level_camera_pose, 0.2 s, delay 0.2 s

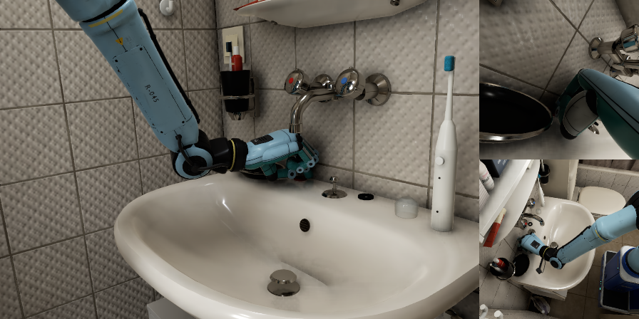R 130 239 842, 64 72 28, 72 -68 13, 0, tips 25 53 96, 20 57 148, 7 52 89, -12 48 79, -26 46 71. Camera 253, -1 23 97, 100 6 0
R532560460564572528572432513000t500500500i500500500m500500500r500500500l500500500

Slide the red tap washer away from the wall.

R527560458r500500501
